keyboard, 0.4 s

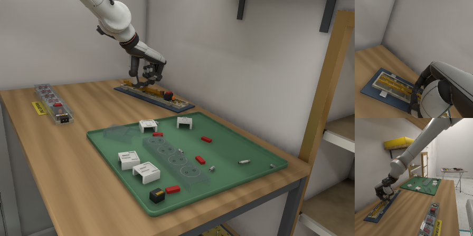R -96 331 1063, 2 100 6, 73 -5 68, 0, tips 24 57 154, 26 76 157, 9 64 89, -14 61 79, -32 59 72. Camera 365, 3 38 92, 100 -8 0

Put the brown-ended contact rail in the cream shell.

> d1 f3 w1
